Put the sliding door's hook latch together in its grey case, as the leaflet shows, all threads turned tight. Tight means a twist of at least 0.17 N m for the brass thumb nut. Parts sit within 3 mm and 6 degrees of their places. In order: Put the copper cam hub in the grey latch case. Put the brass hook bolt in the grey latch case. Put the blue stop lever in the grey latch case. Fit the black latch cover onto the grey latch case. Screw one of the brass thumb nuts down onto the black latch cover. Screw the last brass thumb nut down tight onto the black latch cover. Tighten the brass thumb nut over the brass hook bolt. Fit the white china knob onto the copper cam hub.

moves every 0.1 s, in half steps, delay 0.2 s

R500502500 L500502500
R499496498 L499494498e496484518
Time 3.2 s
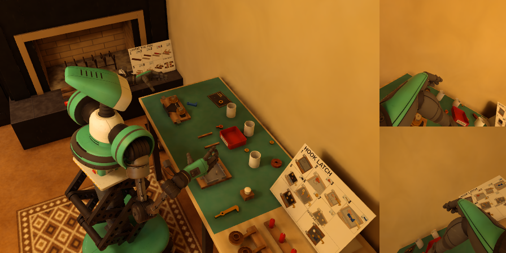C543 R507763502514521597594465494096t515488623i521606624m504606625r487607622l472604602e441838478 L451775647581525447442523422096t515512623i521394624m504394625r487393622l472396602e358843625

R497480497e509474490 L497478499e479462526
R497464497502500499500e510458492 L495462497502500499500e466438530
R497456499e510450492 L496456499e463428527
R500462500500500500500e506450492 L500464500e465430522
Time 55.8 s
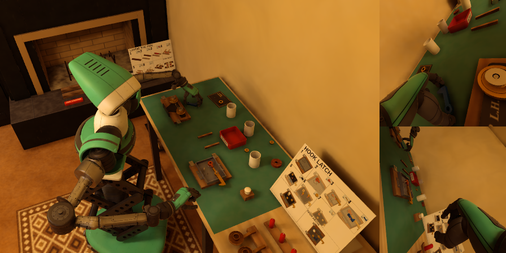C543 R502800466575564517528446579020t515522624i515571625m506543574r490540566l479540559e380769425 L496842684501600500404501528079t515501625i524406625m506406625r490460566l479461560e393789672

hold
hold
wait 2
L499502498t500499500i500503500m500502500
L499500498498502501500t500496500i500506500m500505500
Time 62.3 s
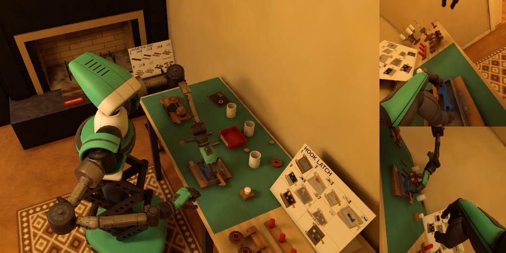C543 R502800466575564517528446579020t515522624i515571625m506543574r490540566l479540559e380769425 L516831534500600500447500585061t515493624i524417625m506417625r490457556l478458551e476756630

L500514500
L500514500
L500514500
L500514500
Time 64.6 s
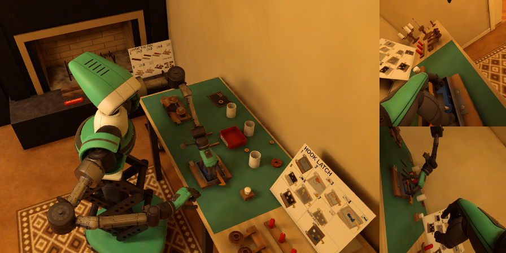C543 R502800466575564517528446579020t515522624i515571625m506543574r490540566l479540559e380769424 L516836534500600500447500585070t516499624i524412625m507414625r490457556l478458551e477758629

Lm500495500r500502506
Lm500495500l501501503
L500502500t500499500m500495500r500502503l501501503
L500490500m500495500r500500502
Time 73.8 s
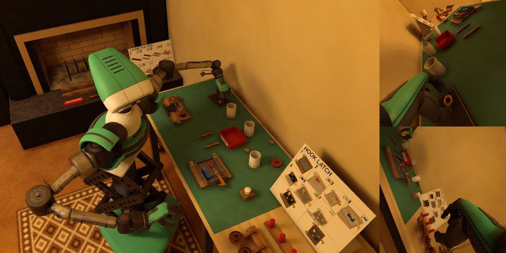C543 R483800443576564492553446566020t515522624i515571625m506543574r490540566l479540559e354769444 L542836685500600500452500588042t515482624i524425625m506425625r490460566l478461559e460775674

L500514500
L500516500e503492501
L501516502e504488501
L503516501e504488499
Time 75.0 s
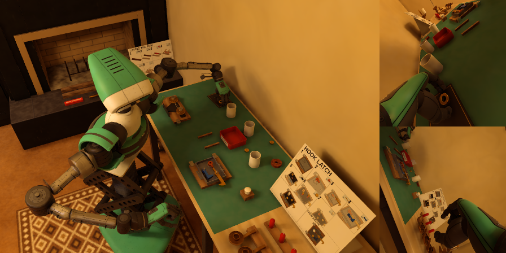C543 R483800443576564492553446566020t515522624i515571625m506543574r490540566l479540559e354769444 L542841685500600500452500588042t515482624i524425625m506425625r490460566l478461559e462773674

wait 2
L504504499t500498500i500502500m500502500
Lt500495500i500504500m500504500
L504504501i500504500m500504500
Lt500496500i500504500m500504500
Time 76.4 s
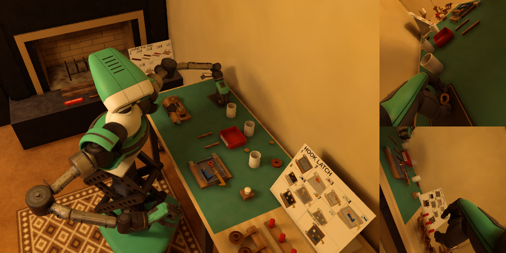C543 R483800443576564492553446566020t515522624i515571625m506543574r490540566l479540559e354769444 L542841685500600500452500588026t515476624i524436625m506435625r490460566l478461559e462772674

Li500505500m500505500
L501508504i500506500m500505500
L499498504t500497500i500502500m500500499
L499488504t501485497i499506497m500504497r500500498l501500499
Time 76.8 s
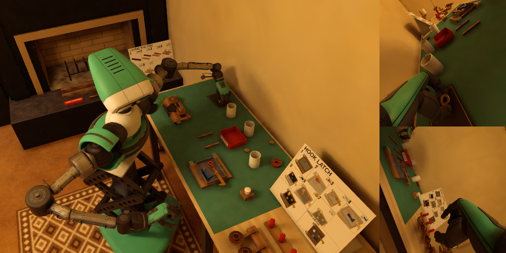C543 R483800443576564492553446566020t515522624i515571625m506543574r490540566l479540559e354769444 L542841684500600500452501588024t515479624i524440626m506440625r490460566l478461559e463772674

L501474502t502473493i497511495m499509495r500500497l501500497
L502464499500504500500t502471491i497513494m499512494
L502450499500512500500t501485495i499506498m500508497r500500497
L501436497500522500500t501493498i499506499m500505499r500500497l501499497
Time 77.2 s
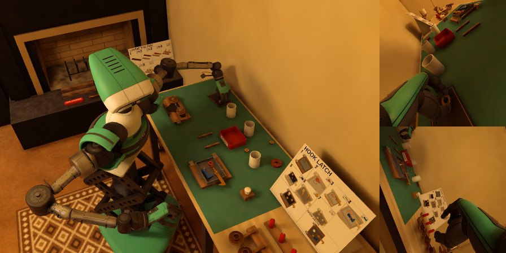C543 R483800444576564492553446566020t515522624i515571625m506543574r490540566l479540559e354769444 L542837685500600500452500588001t516463621i522448623m506445623r490460564l479461558e461772674

L501426489500530500500t499511505i501495503m501494505r500500503l500500503
L499450490499524503500t499507504i501499502m501498504
Lt499504503i501501501m501499503
Lt500497501m500503501
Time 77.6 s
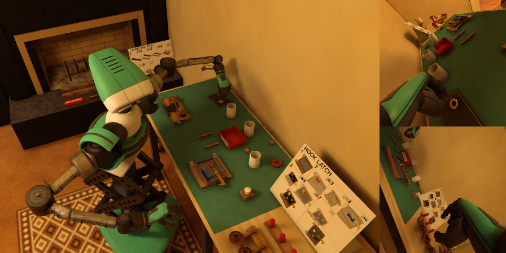C543 R483800443576564492553446566020t515522624i515571625m506543574r490540566l479540559e354769444 L542824684501600500467500594000t516462622i523447624m506448623r490460564l479461557e463770674

L502504499500500500500
Lt500496500i500501500
Lt500496500
Lt500499500i500498500m500496500
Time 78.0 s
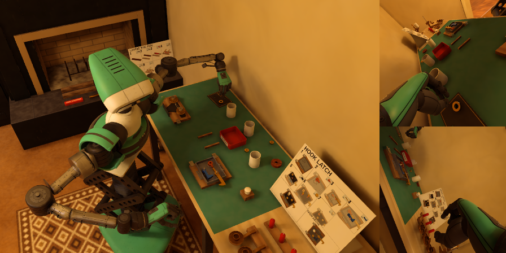C543 R483800443576564492553446566020t515522624i515571625m506543574r490540566l479540559e354769444 L542823683500600500469500595000t515462624i524449625m506449625r490460566l479461560e464770674

L501504504t500506500i500491500m500490500
L503504508500498500500t500512500i501485501m500485500
L503508509500496500500t500517500i500482500m500483500
L503512508500494500500t500517500i500483500m500484500
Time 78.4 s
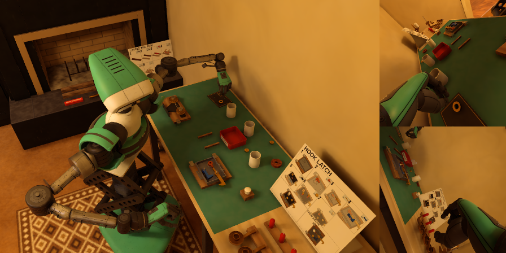C543 R483800443576564492553446566020t515522624i515571625m506543574r490540566l479540559e354769444 L542823683500600500469500595000t515461624i524447625m506446625r490460566l479461560e464770674

L502518506500492500500
L502520506500490500500
L501524504500488500500
L501524504500486500500
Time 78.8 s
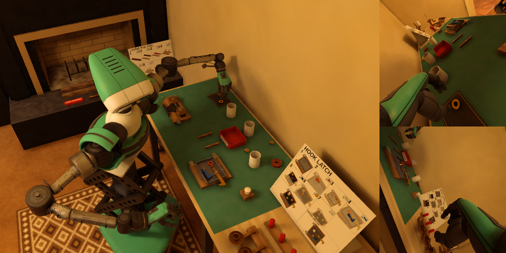C543 R483800443576564492553446566020t515522624i515571625m506543574r490540566l479540559e354769444 L542825685500600500465500594038t515480624i524426625m506426625r490460566l479461560e464770674

L501524502500486500500
L501522502502488499500
L501520502502492499500
L501518502499494498500
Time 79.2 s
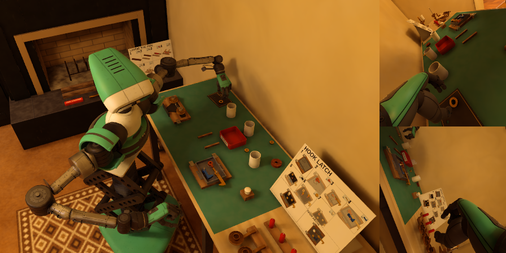C543 R483800443576564492553446566020t515522624i515571625m506543574r490540566l479540559e354769444 L542829685499600500456500590042t515482624i524425625m506425625r490460566l479461560e461771674

L503516501499494498500
L503514501500496500500
hold
hold
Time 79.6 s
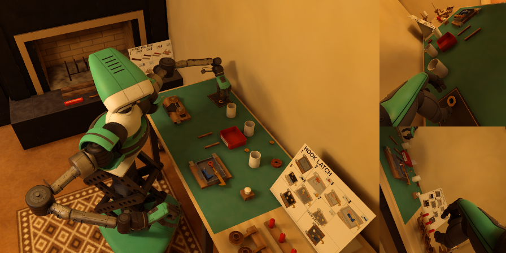C543 R483800443576564492553446566020t515522624i515571625m506543574r490540566l479540559e354769444 L543832686500600500452500588042t515482624i524425625m506425625r490460566l479461560e460772675

L500504500
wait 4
L500506500
L498510501
L497514499
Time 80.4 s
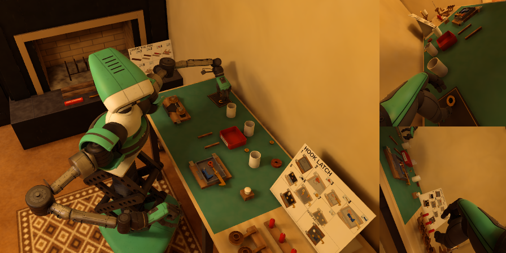C543 R483800443576564492553446566020t515522624i515571625m506543574r490540566l479540559e354769444 L542833686500600500452500588042t515482624i524425625m506425625r490460566l479461560e461772675

L499514498
L500514500
L500514500
L500514500
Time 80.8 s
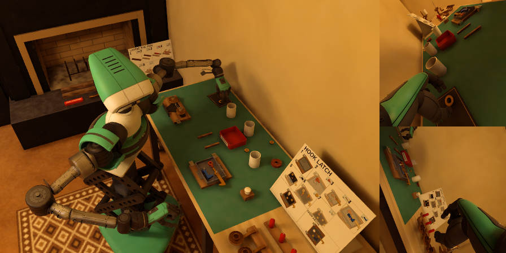C543 R483800443576564492553446566020t515522624i515571625m506543574r490540566l479540559e354769444 L542835685500600500452500588042t515482624i524425625m506425625r490460566l479461560e460772675

L502514499
L503514501
L503516501
L501516502
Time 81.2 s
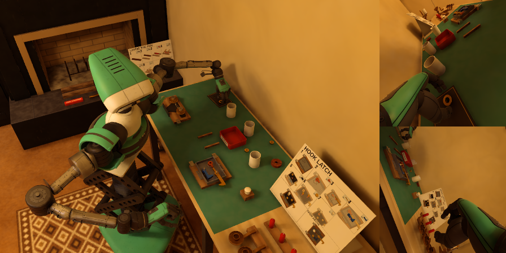C543 R483800443576564492553446566020t515522624i515571625m506543574r490540566l479540559e354769444 L542837685500600500452500588042t515482624i524425625m506425625r490460566l479461560e461772674

L501514502
L501514502
L502514499
L502514499
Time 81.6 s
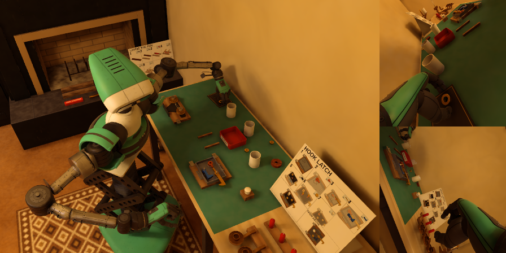C543 R483800443576564492553446566020t515522624i515571625m506543574r490540566l479540559e354769444 L542840686500600500452500588042t515482624i524425625m506425625r490460566l479461560e462772674

L502516499
L503516501
L501502502
hold
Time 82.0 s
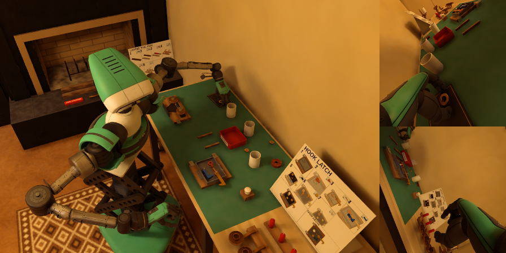C543 R483800443576564492553446566020t515522624i515571625m506543574r490540566l479540559e354769444 L542841685500600500452500588042t515482624i524425625m506425625r490460566l479461560e462771674

hold
hold
hold
hold
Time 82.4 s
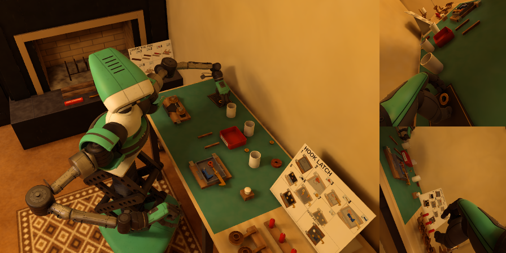C543 R483800443576564492553446566020t515522624i515571625m506543574r490540566l479540559e354769444 L542841685500600500452500588042t515482624i524425625m506425625r490460566l479461560e462772674

L505504503t500496500i500504500m500504500
Lt500495500i500505500m500505500
Lt500495500i500505500m500505500
Lt500496500i500505500m500505500
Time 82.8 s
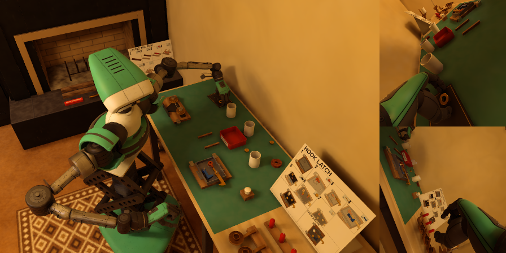C543 R483800443576564492553446566020t515522624i515571625m506543574r490540566l479540559e354769444 L542841685500600500452500588039t515480624i524427625m506426625r490460566l479461560e463771674

Lt500496500i500505500m500505500
Li500505500m500505500
Lt499496500i500505500m500505500
Lt499501500i500505500m500505500
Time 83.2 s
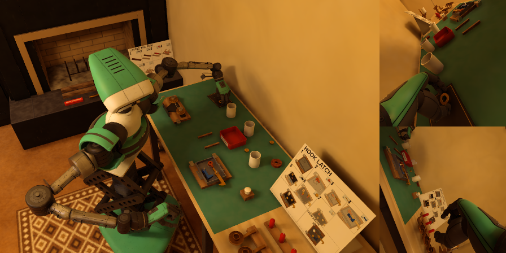C543 R483800443576564492553446566020t515522624i515571625m506543574r490540566l479540559e354769444 L542841685500600500452500588028t516476624i524433625m506433625r490460566l479461560e463771674

L503506501i500505500m500505500
L503508501t500498500i500501500m500501500
L501510502500498500500t501485497i499504499m500504498r500500499l500500499
Lt503473492i498509497m499509496r500500497l501500497
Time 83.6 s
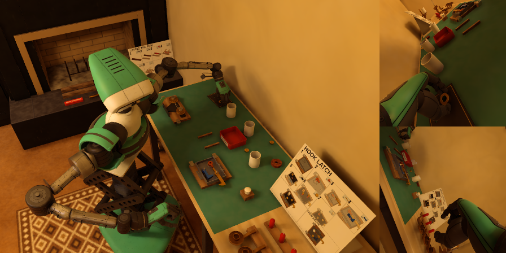C543 R483800443576564492553446566020t515522624i515571625m506543574r490540566l479540559e354769444 L542841685500600500452500588024t515477625i524438626m506438626r490460566l479461560e463771674

Lt504466488i497514495m499513494
Lt504469488r500500497l501499497
L503508501t504468488i498515494m500515493r500500497l501499497
hold
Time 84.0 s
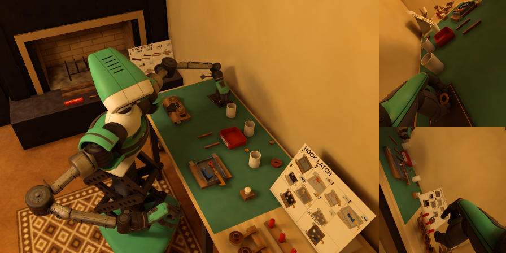C543 R483800443576564492553446566020t515522624i515571625m506543574r490540566l479540559e354769444 L542841686500600500451500587020t515473624i523438625m506438625r490460563l479461557e463771674

Lr500500497l500500498
Lt503469488i497514495r500499497l500500498
hold
Lr500499497l500499498
L503506501
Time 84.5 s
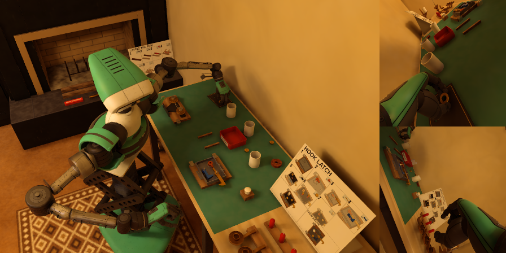C543 R483800443576564492553446566020t515522624i515571625m506543574r490540566l479540559e354769444 L542841686500600500451500587019t516473624i524439625m507438625r490460559l479460553e463771674

L503504501
L503500501r500499499l500499499
L503496501t502472490i498513496m499514494
L502492499t501478493i498510497m499511496l500499499
L502488499t502474491i498512496m499512495r499499499
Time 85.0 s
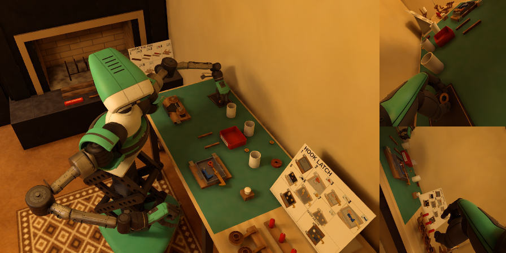C543 R483800443576564492553446566020t515522624i515571625m506543574r490540566l479540559e354769444 L542841686500600500451500587019t516472624i524439625m507438625r490459557l478459551e462771674

L502486499t502471490i497513495m499514494
L502484499t503469488i497515495m499516493
L502484499500502500500r500499500
L503488501m499516492
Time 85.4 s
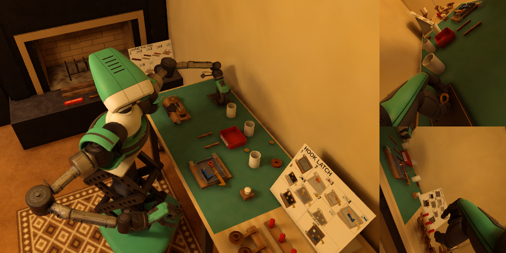C543 R483800443576564492553446566020t515522624i515571625m506543574r490540566l479540559e354769444 L542839686500600500451500587019t516472624i524439625m507437626r490458556l478458551e461772674

L503492501t502469488
hold
hold
hold
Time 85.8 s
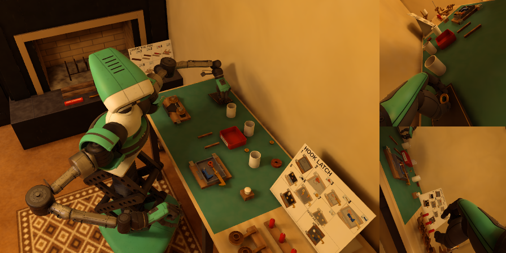C543 R483800443576564492553446566020t515522624i515571625m506543574r490540566l479540559e354769444 L542836686500600500452500587019t516472624i524440625m507437626r490457556l478458551e461771674

L500492500502500499500
L497480497
L490464491504500499500
L482456483506502498500i498512495
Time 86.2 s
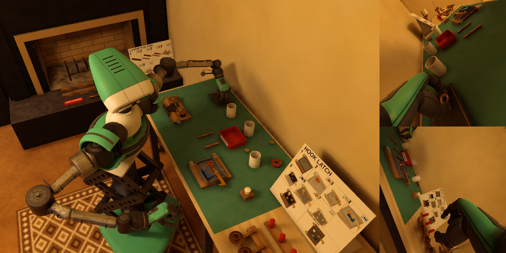C543 R483800443576564492553446566020t515522624i515571625m506543574r490540566l479540559e354769444 L542835686500600500452500587018t516472624i524440625m507437626r490457556l478458551e461771674

L466460474508510497500t502486493i499509496m499507498
L451466462511518496500t502486494
L454476463509522497500t499509505i501499502m501496505r500503510l501503509
L473488477t499508505m501497504
